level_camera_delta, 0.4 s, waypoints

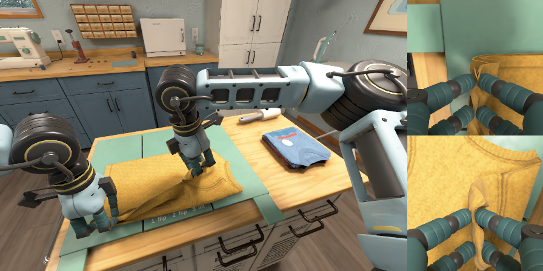R -15 321 294, 13 98 11, 58 1 -81, 0, tips 19 -9 129, 19 7 129, -19 9 130, -19 -6 128. L -220 367 176, 0 100 0, -28 0 96, 0, tips 19 9 129, 19 -7 128, -19 -8 129, -19 8 128. Base. Camera 1253, 0 60 80, 100 0 0

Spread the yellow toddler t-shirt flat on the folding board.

R504500487500500500500t500512495i500482491m500479489r500517491 L504500488500500500500t500488495i500516492m500517491r500483491 B510500500
